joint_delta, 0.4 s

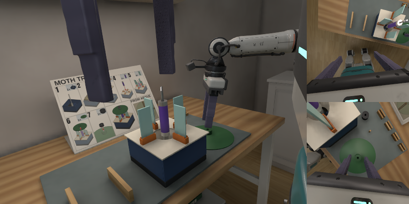R joints 123 101 -125 115 -95 82 -8, 348 -467 75, 13 6 -99, 42 -91 0, 52. L joints 124 8 -82 97 -55 97 -86, 303 -35 328, 0 0 -100, 0 -100 0, 128. Torso joints 339. Camera 169 149 364, 52 -80 -30, -85 -52 -10

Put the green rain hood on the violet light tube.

R496498497498499494499500
